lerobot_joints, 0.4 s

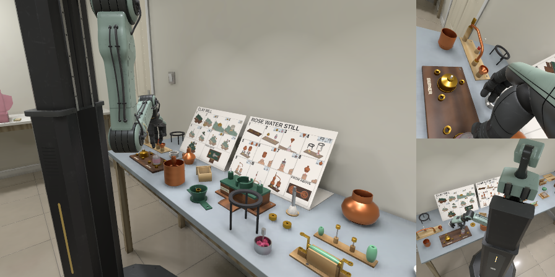R joints -96 -9 118 -5 -72 8, 31 430 116, -1 0 -100, 3 100 0, 54, tips 19 20 148, 31 93 150, 8 92 150, -13 49 79. Torso joints 724. Base. Camera 428 -776 486, -9 96 -27, 100 9 -1
{"j1.pos": -96.0, "j2.pos": -9.1, "j3.pos": 117.9, "j4.pos": -4.7, "j5.pos": -71.9, "j6.pos": 8.0, "grip.pos": 47, "thumb_x.pos": 19.2, "thumb_y.pos": 19.7, "thumb_z.pos": 148.3, "index_x.pos": 31.0, "index_y.pos": 92.6, "index_z.pos": 149.7, "middle_x.pos": 7.8, "middle_y.pos": 92.4, "middle_z.pos": 149.5, "ring_x.pos": -13.4, "ring_y.pos": 48.6, "ring_z.pos": 79.3, "t1.pos": 724.2, "forward.pos": 0.0, "left.pos": 0.0, "turn_left.pos": 0.0}

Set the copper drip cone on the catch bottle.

{"j1.pos": -99.9, "j2.pos": 4.3, "j3.pos": 101.5, "j4.pos": -12.1, "j5.pos": -70.5, "j6.pos": 20.0, "grip.pos": 47, "thumb_x.pos": 19.3, "thumb_y.pos": 19.3, "thumb_z.pos": 148.2, "index_x.pos": 31.0, "index_y.pos": 92.7, "index_z.pos": 149.7, "middle_x.pos": 7.7, "middle_y.pos": 92.4, "middle_z.pos": 149.5, "ring_x.pos": -13.4, "ring_y.pos": 48.0, "ring_z.pos": 78.7, "t1.pos": 724.2, "forward.pos": 0.3, "left.pos": 0.0, "turn_left.pos": 0.0}
